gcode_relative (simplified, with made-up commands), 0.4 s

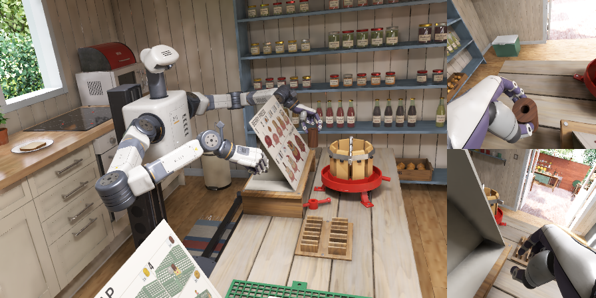R 520 -225 211, 18 44 -88, 97 5 22, 13, tips 16 27 124, 16 67 126, 6 43 74, -10 40 66, -21 39 59. L 629 361 167, 22 -38 -90, -87 -50 0, 40, tips 15 -19 124, 24 -74 126, 6 -74 125, -10 -43 56, -22 -41 51. Base. Camera 850 -1412 744, -34 88 -34, 94 32 -11

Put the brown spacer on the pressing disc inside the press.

T1 G91 G1 X0.0 Y0.0 Z0.0 A0.0 B0.0 C0.0 S12.6
T2 G91 G1 X0.2 Y0.0 Z0.9 A0.0 B0.0 C0.0 S25.7
M100 (base) 0.0 13.4 -1.9
